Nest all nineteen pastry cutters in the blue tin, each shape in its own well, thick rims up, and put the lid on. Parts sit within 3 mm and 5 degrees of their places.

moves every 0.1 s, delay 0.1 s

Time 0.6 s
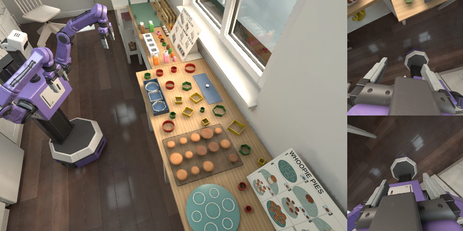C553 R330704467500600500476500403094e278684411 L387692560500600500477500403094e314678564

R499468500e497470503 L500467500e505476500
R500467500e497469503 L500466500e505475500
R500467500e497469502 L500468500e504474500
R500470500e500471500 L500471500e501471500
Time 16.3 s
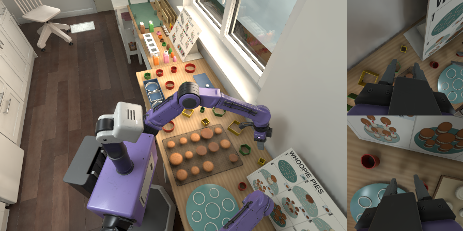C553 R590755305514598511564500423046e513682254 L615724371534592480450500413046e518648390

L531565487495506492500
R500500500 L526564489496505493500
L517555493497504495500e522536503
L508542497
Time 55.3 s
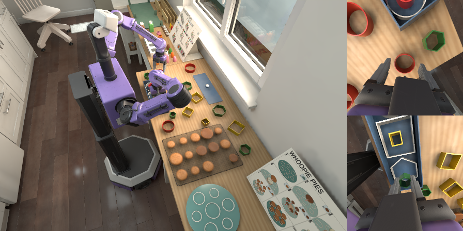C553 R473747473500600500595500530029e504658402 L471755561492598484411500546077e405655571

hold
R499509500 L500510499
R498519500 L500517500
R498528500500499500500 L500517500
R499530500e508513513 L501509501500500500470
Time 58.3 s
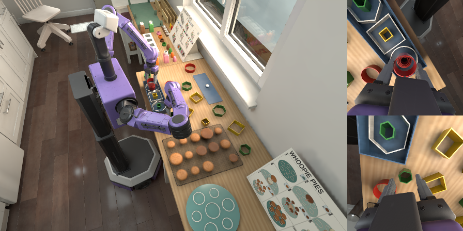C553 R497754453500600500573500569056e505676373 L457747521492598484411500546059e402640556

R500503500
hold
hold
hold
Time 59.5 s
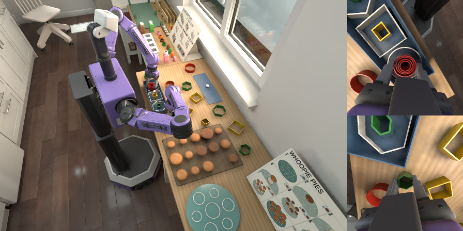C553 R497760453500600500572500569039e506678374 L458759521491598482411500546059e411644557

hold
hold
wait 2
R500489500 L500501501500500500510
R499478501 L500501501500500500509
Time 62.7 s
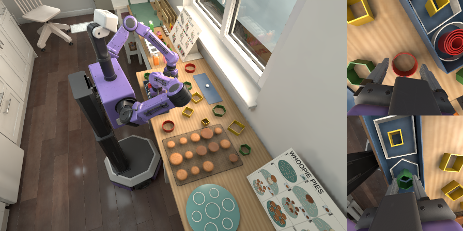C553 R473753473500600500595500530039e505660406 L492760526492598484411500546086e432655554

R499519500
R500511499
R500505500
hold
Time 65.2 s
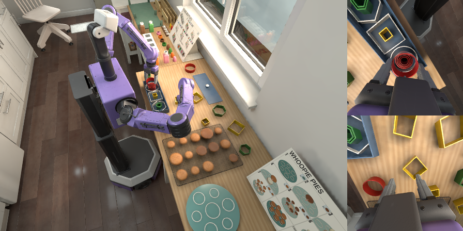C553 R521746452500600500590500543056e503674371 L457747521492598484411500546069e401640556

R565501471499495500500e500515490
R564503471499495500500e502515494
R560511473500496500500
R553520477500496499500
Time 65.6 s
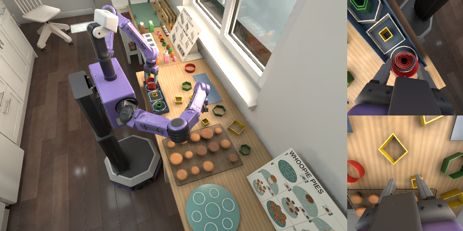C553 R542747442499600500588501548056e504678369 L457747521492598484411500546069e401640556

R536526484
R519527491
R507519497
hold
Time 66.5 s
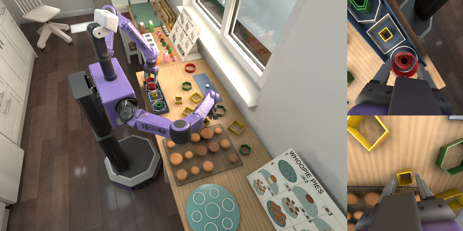C553 R551756438500600500587500550056e506682370 L457747521492598484411500546069e401640556

R500517500 L502519502
R500517500 L502528502
R501509500500499500470 L502530501
R500502500 L500525500
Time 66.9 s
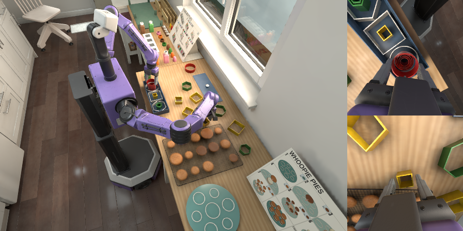C553 R551760438500600500587500550056e506683371 L458753521491598484411500546069e407642557

L499519500
hold
L500505500
hold
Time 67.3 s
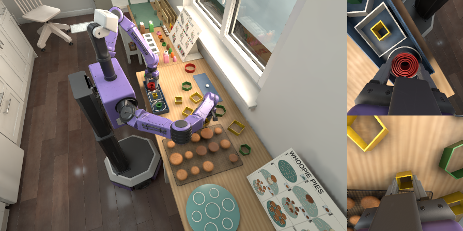C553 R551760438500600500586500550039e506683371 L458759521492598484411500546069e411644557

hold
hold
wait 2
R500487500 L500500500500500500510
R498474501 L500500500500500500506
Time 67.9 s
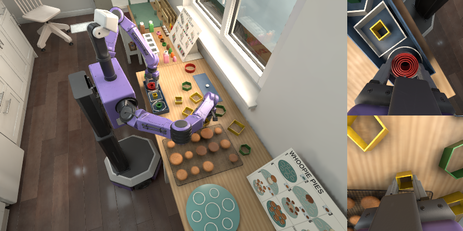C553 R551760438500600500586500550039e506683371 L458759521492598484411500546069e411644557

R490460507500501500500e495488497
R478455515500502500500e495484499 L499498500
R463464525500503500500e497484504 L499486500
R451477534499504500500e499482509 L499473502500501500500
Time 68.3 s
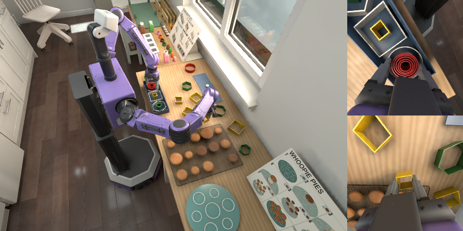C553 R547748441500600501587499549039e504678370 L458759521492598484411500546075e411643557

R443491538499504501500 L495464513500506500500
R440497541500504501500 L490464526500513500500
R440499541500504501500 L485475539500519500500
R439500542500504501500e505482529 L483487546500523500491
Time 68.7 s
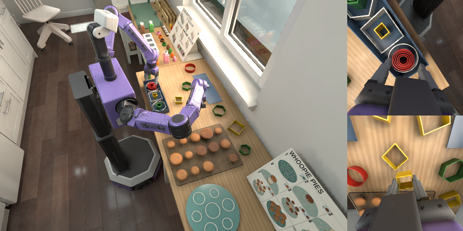C553 R529744453500600500589500545039e505672376 L456748526491598485415500553075e398643561

R439500541500504500500e505482534 L482496549500525501500
R439500541501505501500 L482501550500526501500
R440500541501505500500 L482509549501525501500
R440500541501505501500 L483518545501523500500
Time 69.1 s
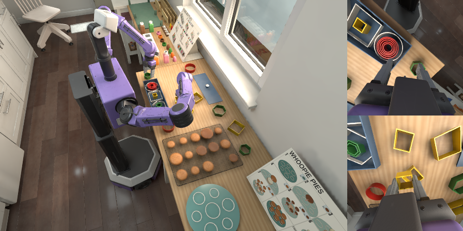C553 R509744467501600499591500540039e506665388 L451746542487598487433501574066e387649568

R440500541501504500500e497481552 L487526533501517500500
R440500541501504501500e495484554 L493528519
R440500542501504501500e491485556 L498521507
R440500541501504501500e487486558
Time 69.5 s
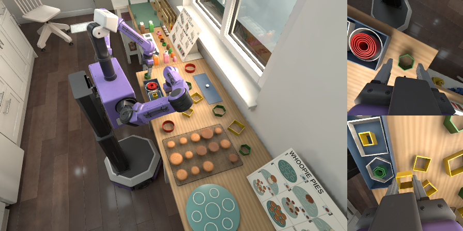C553 R490744480501600499593499536039e505659406 L447754552485598490448501585066e386655573

R441500540501504501500e482488558 L500503500
R444501538501504500500e480491555
R455506531 L499500500500500500500
R469510522501502501500
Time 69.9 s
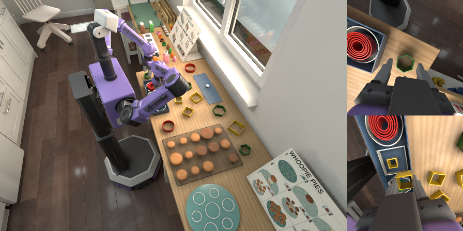C553 R471745493501600499595500531039e499655424 L447755552485598491448500585066e387655573

R484510511501501501500
R494506505
hold
hold
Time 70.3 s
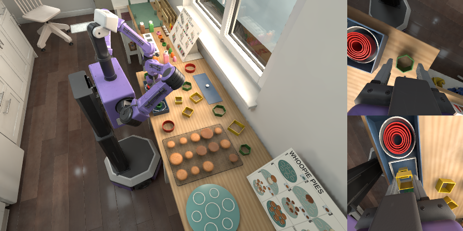C553 R465747497500600500595500530039e497656429 L447755552485598491448500585066e387655573

hold
R499509500 L500509501
R498518499 L500517501
R498528499 L500516501
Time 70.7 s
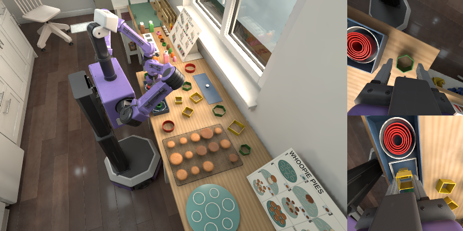C553 R465749497500600500595500530039e498657430 L447756552485598491448500585066e388656574

R499530499e504513512 L500509501500500500470
R499526500
R499519499
R500511499
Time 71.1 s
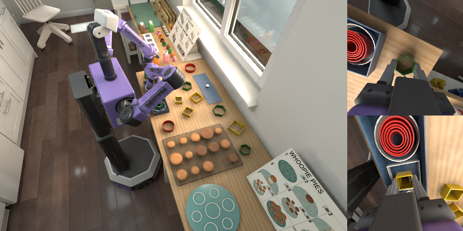C553 R465758497500600500595500530039e499660434 L447760552485598491448500585049e389657574

hold
R500501500
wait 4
R502500502
R503499503
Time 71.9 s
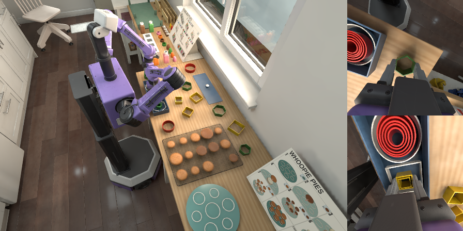C553 R465760497500600500595500530039e499661434 L447760552485598491448500585049e389657574

R504499503
hold
hold
hold
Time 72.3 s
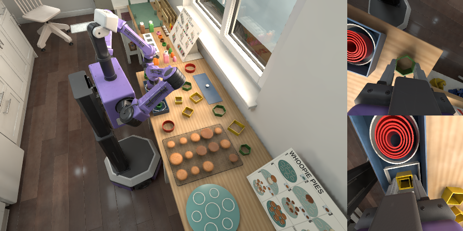C553 R466759498500600500595500530039e499661434 L447760552485598491448500585049e389657574

R499499499
R498500498
R498501497
R499502498
hold
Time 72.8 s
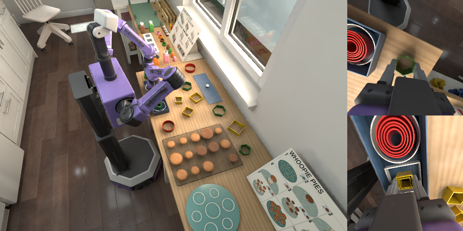C553 R465760497500600500595500530039e499661434 L447760552485598491448500585049e389657574

hold
R500501500500500500510
R500501500500500500508
hold
hold
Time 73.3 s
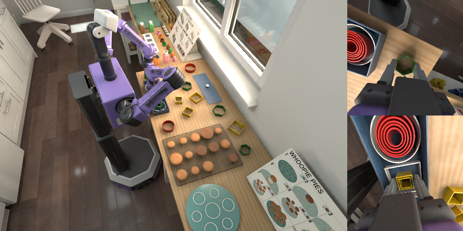C553 R465760497500600500595500530047e499661434 L447760552485598491448500585049e389657574

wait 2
R500498500 L500497500
R500487500 L500486500
R503474498500499500500 L501473498
R513463489499496500500e505488471 L504460486500498500500
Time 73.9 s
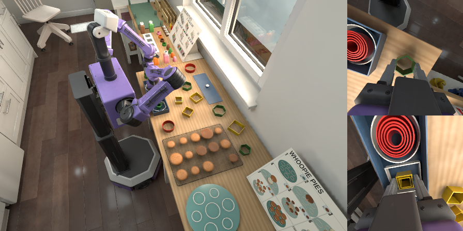C553 R465757497500600500595500530047e498659433 L447756552485598491448500585049e387655573

R526462478499492500500e511491457 L508456472500497500500
R541473466498488499500e518500447 L515465453500495501500
R552485458498485499529e520507442 L521479440500494501500
R558496454497483499500e519513440 L523492431500493501500
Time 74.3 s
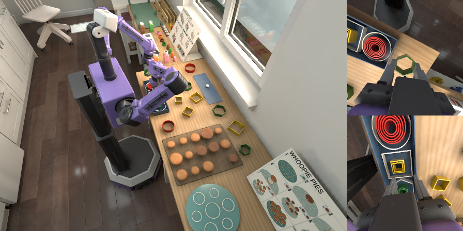C553 R476746489501600499591500541047e503658417 L451744540485598491444499583049e390648567

R560500453497483499500e516517439 L524498429499493500500
R559501453497483498500e511519440 L523500428499493499500
R558500452497483498500e506519441 L523500428499493499500
R558500452497483498500e502520443 L523500427499492499500
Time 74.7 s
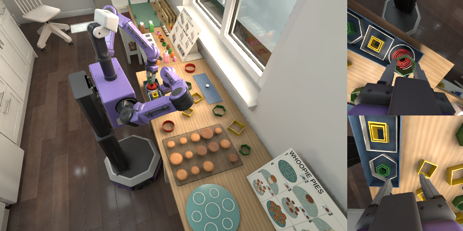C553 R495746473502600497582500557076e507664397 L458744517486599490438499578049e406641556

R559500452497482498500e499523446 L524500427499492500500
R559501453497482498500e497525449 L524500427498492500500
R560501453497482497500e494525453 L524500428498493500500
R560501453497483497500e492524457 L524501429499493499500
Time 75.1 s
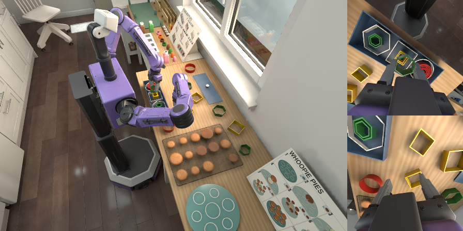C553 R514746458505600495569500573076e506671379 L466743494487598489431499573049e420639542

R560500453497483497500e490523461 L522502433499493499500
R559500453498483497500 L518507446499494499500
R559501453498483497500 L512511462
R559501454498483497500 L506510480499498500500
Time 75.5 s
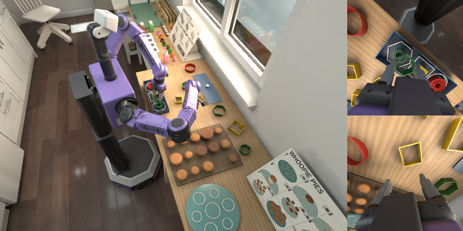C553 R534746443509599495553499585076e503679367 L472745475488598488427499568049e430640528

R559500454498483497500 L503506491
R560500454498482497500
R560500453498482497500
R560500453498482497500e496515490
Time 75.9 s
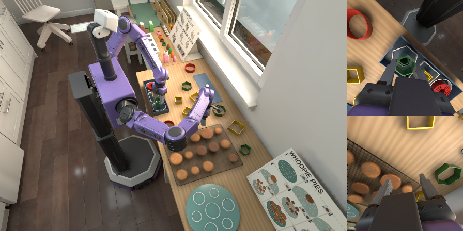C553 R553746428512599496535500594076e500684361 L473747472488598487426500567049e432641526

R560500453499483497500e498512494
R560500454499483496500e501511498
R560500454499483496500
R559500454499483496500
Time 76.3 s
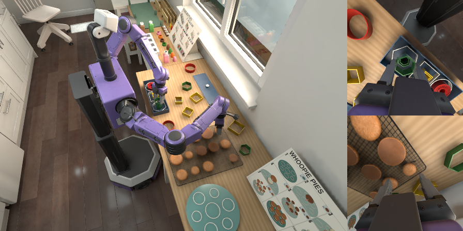C553 R573746413516599498516500599076e500687360 L473747472488598487426500567049e432641526

R559500454499483496500
R559500454500483496500
R559501455500483496500
R556509457500484497500
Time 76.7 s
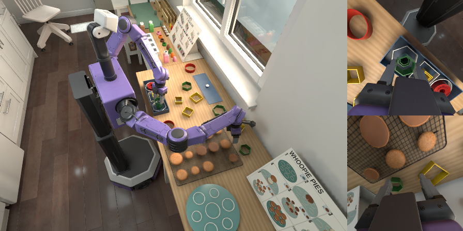C553 R592746398519598501497499600076e504688365 L473747472488598487426500567049e432641526

R550518462500485497500
R535525474499490497500
R520527485499494497500
R508520495
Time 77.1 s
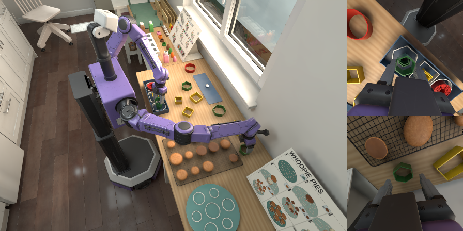C553 R605752388520598504484499599076e510692375 L473747472488598487426500567049e432641526

hold
R500503500
hold
hold
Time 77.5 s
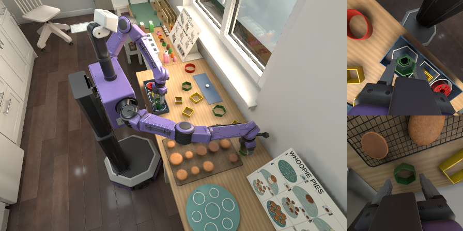C553 R605755387522598504483500599076e510693375 L473747472488598487426500567049e432641526

hold
R500509501 L500509501
R500516501 L501518502
R500517501 L501527502
R501509500500500500470 L502529501
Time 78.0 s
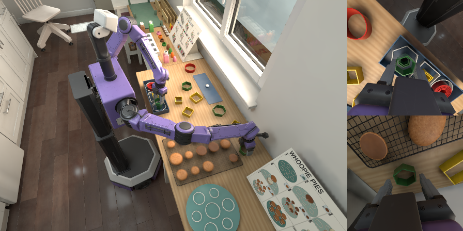C553 R605758387522598504483500599076e510695376 L473750473488598487426500567049e434643526

L500525500
L500519500
L499511500
hold
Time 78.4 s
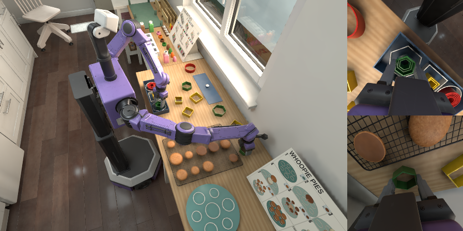C553 R605759387522598504483500599059e511695376 L473758473488598487426500567049e438646524

hold
hold
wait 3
R500487501 L500500500500500500510
R498473502 L500500500500500500508
